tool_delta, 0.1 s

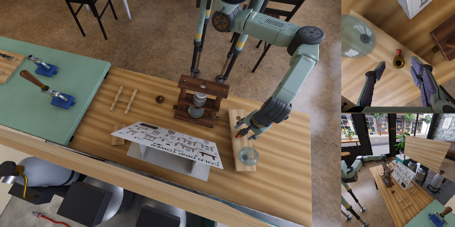R 324 744 216, 0 100 0, -55 0 83, 64. Base. Camera 843, -3 92 39, 100 3 0

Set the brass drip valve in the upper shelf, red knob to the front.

R499501509500500499500 B500500500
